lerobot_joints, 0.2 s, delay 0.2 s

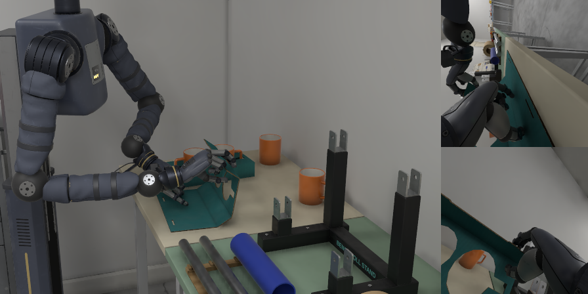R joints -15 8 -10 107 -35 13 41, 509 -114 1000, 84 31 -44, 41 15 90, 34, tips 15 23 124, 24 71 125, 6 71 125, -10 41 63, -22 40 58. L joints 26 30 -94 114 -34 -64 24, 360 5 862, 69 21 -69, -34 94 -5, 44, tips 9 -7 123, 15 -89 124, 6 -43 74, -10 -40 66, -22 -39 60. Torso joints 824. Base. Camera 645 -1746 1622, -9 94 -32, 100 10 0
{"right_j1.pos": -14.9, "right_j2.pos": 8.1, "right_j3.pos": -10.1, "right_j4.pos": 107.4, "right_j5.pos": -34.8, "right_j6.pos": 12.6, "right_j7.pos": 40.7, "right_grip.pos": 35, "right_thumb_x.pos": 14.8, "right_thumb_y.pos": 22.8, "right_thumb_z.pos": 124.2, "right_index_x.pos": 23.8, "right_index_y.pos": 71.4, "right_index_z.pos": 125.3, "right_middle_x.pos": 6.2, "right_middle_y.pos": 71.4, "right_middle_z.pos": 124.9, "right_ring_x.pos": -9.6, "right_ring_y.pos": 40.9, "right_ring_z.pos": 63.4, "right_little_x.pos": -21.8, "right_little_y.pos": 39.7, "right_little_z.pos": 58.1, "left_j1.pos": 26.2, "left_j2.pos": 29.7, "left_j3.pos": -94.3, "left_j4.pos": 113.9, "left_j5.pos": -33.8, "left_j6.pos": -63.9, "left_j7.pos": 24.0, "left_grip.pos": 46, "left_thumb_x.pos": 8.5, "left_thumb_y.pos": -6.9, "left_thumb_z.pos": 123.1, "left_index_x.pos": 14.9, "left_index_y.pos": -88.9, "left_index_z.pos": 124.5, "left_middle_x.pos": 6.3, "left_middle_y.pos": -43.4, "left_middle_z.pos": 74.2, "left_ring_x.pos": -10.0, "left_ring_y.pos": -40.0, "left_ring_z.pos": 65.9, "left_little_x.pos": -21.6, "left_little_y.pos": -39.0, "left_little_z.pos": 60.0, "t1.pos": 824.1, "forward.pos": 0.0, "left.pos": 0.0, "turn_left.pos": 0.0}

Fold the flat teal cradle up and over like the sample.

{"right_j1.pos": -15.0, "right_j2.pos": 9.1, "right_j3.pos": -10.5, "right_j4.pos": 108.5, "right_j5.pos": -34.5, "right_j6.pos": 11.2, "right_j7.pos": 41.4, "right_grip.pos": 60, "right_thumb_x.pos": 14.8, "right_thumb_y.pos": 7.4, "right_thumb_z.pos": 124.3, "right_index_x.pos": 23.9, "right_index_y.pos": 85.3, "right_index_z.pos": 125.3, "right_middle_x.pos": 6.2, "right_middle_y.pos": 85.4, "right_middle_z.pos": 124.9, "right_ring_x.pos": -9.6, "right_ring_y.pos": 40.7, "right_ring_z.pos": 66.3, "right_little_x.pos": -21.6, "right_little_y.pos": 39.6, "right_little_z.pos": 58.4, "left_j1.pos": 26.6, "left_j2.pos": 29.1, "left_j3.pos": -94.6, "left_j4.pos": 112.2, "left_j5.pos": -30.8, "left_j6.pos": -64.1, "left_j7.pos": 22.7, "left_grip.pos": 31, "left_thumb_x.pos": 12.5, "left_thumb_y.pos": -9.5, "left_thumb_z.pos": 123.9, "left_index_x.pos": 23.9, "left_index_y.pos": -85.0, "left_index_z.pos": 125.5, "left_middle_x.pos": 6.3, "left_middle_y.pos": -43.4, "left_middle_z.pos": 74.3, "left_ring_x.pos": -10.0, "left_ring_y.pos": -40.1, "left_ring_z.pos": 65.7, "left_little_x.pos": -21.4, "left_little_y.pos": -39.1, "left_little_z.pos": 60.0, "t1.pos": 823.2, "forward.pos": 0.0, "left.pos": 0.0, "turn_left.pos": 0.0}
